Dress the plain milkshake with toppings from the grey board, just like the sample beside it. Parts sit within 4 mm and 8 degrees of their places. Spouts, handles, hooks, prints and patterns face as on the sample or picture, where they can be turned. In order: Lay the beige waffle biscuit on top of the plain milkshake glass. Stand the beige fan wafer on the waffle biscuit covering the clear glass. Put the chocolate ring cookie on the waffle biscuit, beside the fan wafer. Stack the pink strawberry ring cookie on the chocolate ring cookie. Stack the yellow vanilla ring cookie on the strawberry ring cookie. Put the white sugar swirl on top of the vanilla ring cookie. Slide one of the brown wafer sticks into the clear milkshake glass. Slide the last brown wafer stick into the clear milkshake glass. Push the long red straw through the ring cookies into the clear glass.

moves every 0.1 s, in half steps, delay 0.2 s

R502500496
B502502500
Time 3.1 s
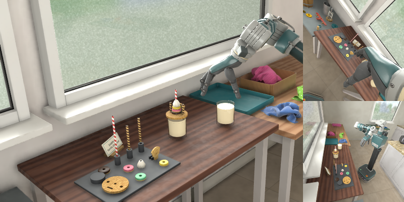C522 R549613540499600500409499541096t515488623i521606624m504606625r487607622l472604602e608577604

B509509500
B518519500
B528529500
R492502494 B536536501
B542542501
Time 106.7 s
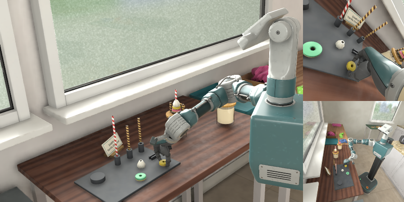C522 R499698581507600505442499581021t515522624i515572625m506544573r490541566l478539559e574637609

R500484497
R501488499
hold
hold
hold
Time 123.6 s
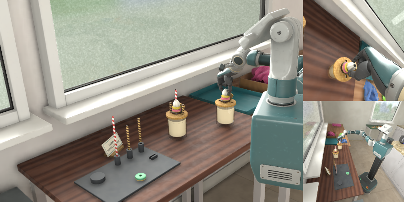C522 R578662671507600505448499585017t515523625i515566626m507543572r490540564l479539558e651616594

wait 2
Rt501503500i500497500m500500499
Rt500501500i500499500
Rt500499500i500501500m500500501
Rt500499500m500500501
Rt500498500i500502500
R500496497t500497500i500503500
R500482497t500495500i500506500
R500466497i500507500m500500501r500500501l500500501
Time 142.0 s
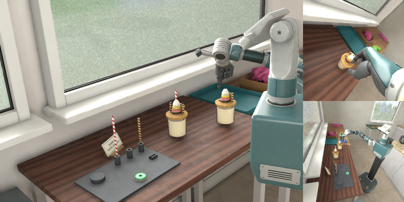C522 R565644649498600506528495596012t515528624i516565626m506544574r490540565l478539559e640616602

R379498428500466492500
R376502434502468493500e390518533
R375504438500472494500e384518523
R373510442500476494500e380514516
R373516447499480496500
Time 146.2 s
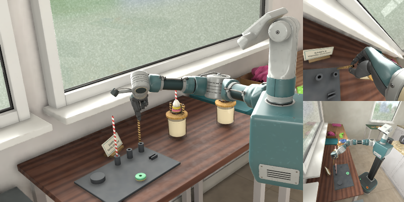C522 R474663616507600507477494597001t515534624i516556625m506544572r490541564l479539558e558631603

hold
R516490499
R531478502500502500500
R553462506
R575450508499504501500e559480527
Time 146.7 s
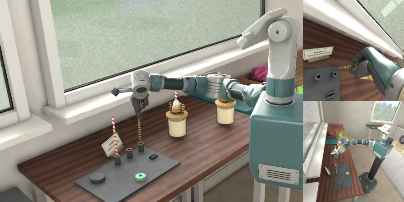C522 R476662616507599508477494597001t515534624i516556625m506544572r490541564l479539558e558631604

R599446511497506500500e576478531
R613446512496510498500e589476531
R622456514494512500500e599470527
R625464514494516500500e605470522
R629472519492522500500e610472515
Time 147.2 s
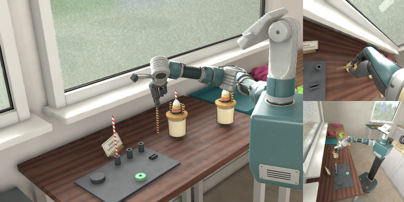C522 R498650619506600505483496598001t515534624i516556625m506544572r490541564l479539558e575627610

R629478524489526499500
R627480534487530501500
R619480544486532499500
R598478549486532499500
R575480548489528499500
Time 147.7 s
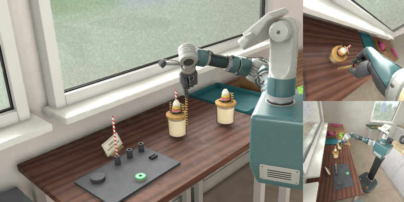C522 R530644626505600496504504600001t515534624i516556625m506544572r490541564l479539558e602621613

R561480547492526500500
R562476560492526500500e539476487
R565468579490528501500e532474488
R568466595490526501500e517478492
R566468604493522501500e507486496
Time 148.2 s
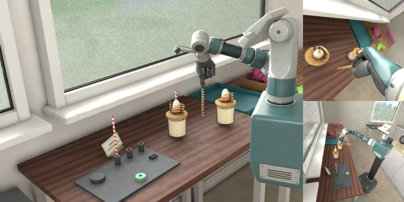C522 R549639640503599484528514595001t515534624i516556625m506544572r490541564l479539558e617614611

R565474608497514500500
R563478610500506500500
R561486601501502499500
R553494587
R543500566
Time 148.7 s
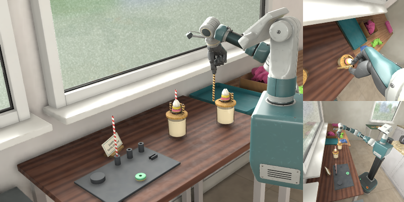C522 R565633667499598478540521589001t515534624i516556625m506544572r490541564l479539558e620611610

R531500547
R521500530
R513500518
R507500507
R503498500
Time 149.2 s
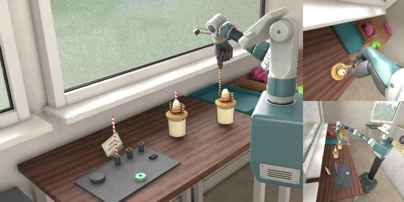C522 R574633681500598479540520589001t515534624i516556625m506544572r490541564l479539558e617609610

hold
hold
hold
hold
R500512494499500501500
R500524494
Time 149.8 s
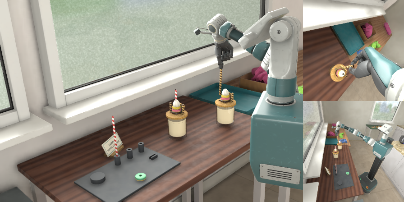C522 R575633682500598479540519589001t515534624i516556625m506544572r490541564l479539558e617609610

R500528494499500501500
R499522493499500501500
R499518493
R500512494
R502506496
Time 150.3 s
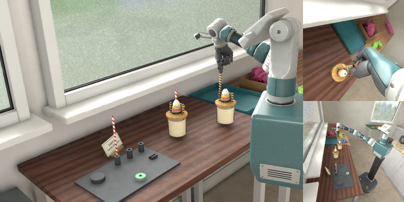C522 R574639681499597478540521589001t515534624i516556625m506544572r490541564l479539558e618611610

hold
hold
hold
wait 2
R496504490504500499500
R494512484510500496500
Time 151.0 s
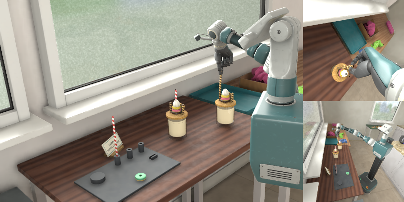C522 R574640681499597477540521589001t515534624i516556625m506544572r490541564l479539558e619612610

R494522478513500496500
R494528478513500496500
R494534481512500495500
R494540484510500496500
R496548487507500496500
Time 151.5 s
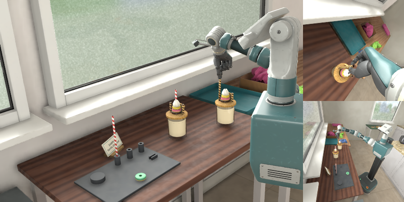C522 R573645678502599486541512591001t515534624i516556625m506544572r490541564l479539558e623616609

R500552492
R502552496
R500548497
R500538497
R502526496
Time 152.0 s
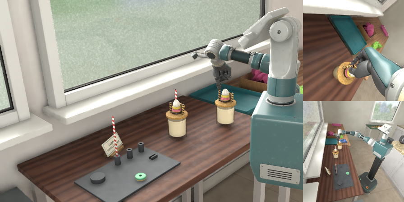C522 R572658677504599490541507591001t515534624i516556625m506544572r490541564l479539558e626619608

R502516496
R502512496
hold
hold
hold
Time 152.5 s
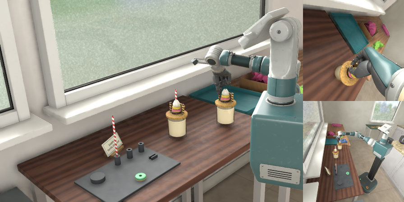C522 R572664676504599490541507591001t515534624i516556625m506544572r490541564l479539558e627620608

hold
hold
hold
R501496499
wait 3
Rt500501500i500499500
Rt500501500i500499500
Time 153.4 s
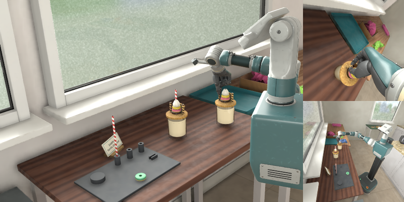C522 R572664677504599490541507591001t515534624i516556625m506544572r490541564l479539558e627620608

Rt500499500i500501500
Rt500498500i500502500
Rt500497500i500503500
R502496496t500497500i499504500
R502482496t500497500i499506500m500500501r500500501l500500501
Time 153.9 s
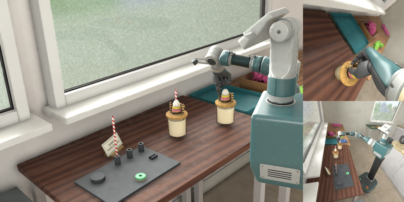C522 R572664677504599490541507591004t515532624i516557625m506544572r490541564l479539558e627620608

R499466496t500499500i499506500
R491444490501494499500m500500501
R477430480503488497500m500499501r500500501
R453420462505478493500
R429422445505472490500t500499500i500501500
